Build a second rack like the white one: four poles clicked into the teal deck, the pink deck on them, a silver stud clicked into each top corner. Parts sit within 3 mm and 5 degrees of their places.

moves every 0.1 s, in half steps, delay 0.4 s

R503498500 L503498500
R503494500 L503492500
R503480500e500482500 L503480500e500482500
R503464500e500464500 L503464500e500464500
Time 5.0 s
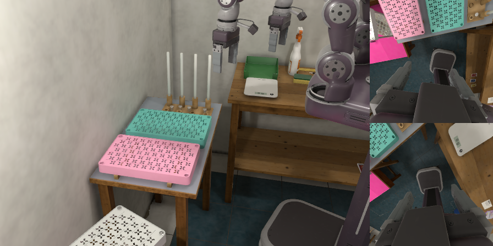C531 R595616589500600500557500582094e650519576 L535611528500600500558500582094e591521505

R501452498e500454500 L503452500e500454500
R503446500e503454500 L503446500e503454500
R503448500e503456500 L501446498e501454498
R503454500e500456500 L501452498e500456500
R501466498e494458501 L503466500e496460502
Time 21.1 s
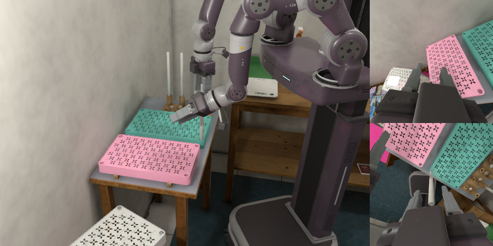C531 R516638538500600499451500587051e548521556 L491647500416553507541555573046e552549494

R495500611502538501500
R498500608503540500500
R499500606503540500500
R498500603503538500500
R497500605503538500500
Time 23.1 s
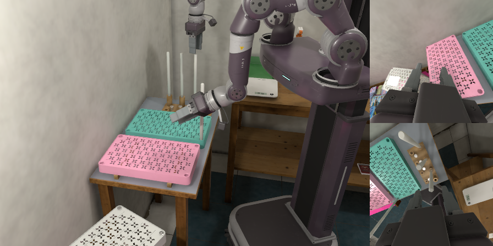C531 R512630620499600500546500589051e550517601 L491647500416553507541555573046e552549494

R501580498500500500500
R501574498
R502562497
R504542498
R503526500
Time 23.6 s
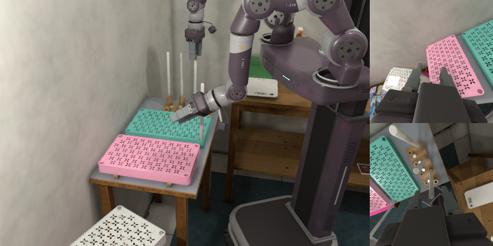C531 R512639620500600500546500589051e545523604 L491647500416553507541555573046e552549494

R503512500
hold
hold
hold
R504504498500500500460
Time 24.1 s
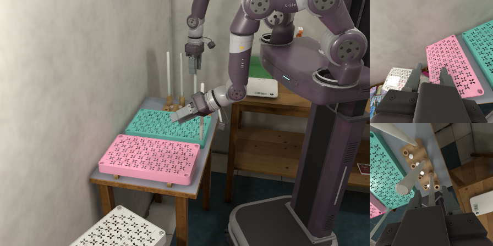C531 R512654620500600500546500589051e537533607 L491647500416553507541555573046e552549494

R504504498500500500460
R504504498500500500464
hold
hold
hold
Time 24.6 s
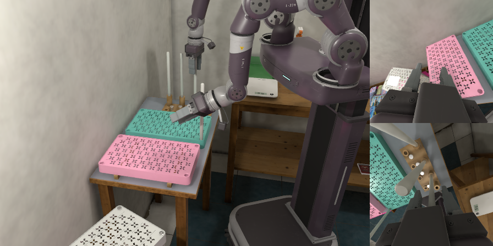C531 R512654620500600500546500589036e537533607 L491647500416553507541555573046e552549494

R503486500
R503458500
R503426500
R505404496
R512414477500494500500
R527448443501482498500
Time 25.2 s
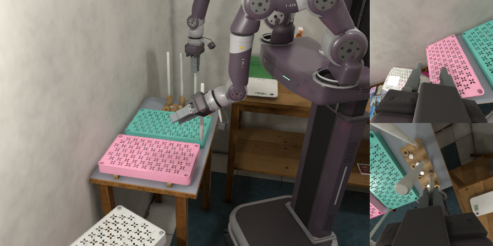C531 R512654620500600500546500589013e538533607 L491647500416553507541555573046e552549494

R539480417500472497500
R543496408498466499500
R546502407497464500500
R545504412498464499500
R539514424498468499500e497496463
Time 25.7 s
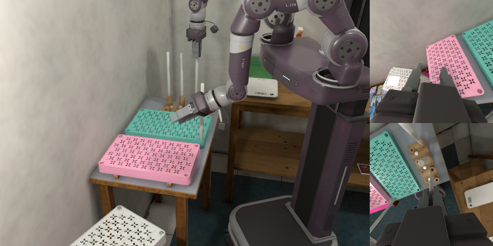C531 R513636617499600500543500590013e548519599 L491647500416553507541555573046e552549494

R528534446498476499500e477514478
R515536469497484500500e473520490
R508520486e486512495
Re497502498
hold
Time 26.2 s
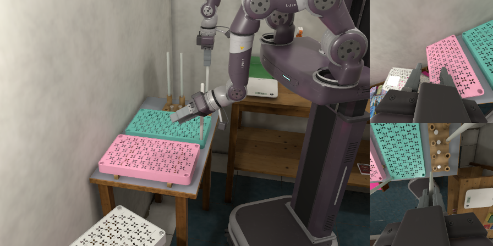C531 R525637592500600501511499599013e552515587 L491647500416553507541555573046e552549494

hold
hold
hold
hold
R501498498
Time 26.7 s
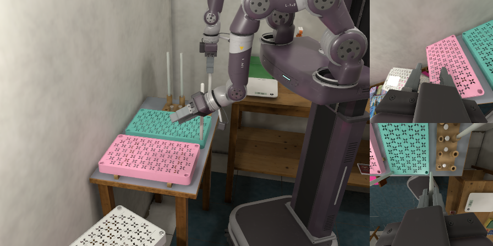C531 R527642588500600500504500600013e548518586 L491647500416553507541555573046e552549494

hold
hold
hold
R501502481
R501506466
R499510467
